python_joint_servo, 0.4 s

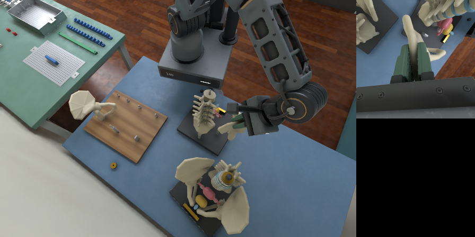R joints -46 30 87 -20 83 -67, 412 276 357, 1 -47 -88, -88 -43 21, 10. Torso joints 551. Base. Camera 655 202 868, -36 -19 -91, -31 95 -7
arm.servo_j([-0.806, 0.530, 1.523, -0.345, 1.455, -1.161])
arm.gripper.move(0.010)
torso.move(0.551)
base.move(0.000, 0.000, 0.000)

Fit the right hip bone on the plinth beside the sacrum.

arm.servo_j([-0.876, 0.674, 1.586, -0.402, 1.443, -1.275])
arm.gripper.move(0.000)
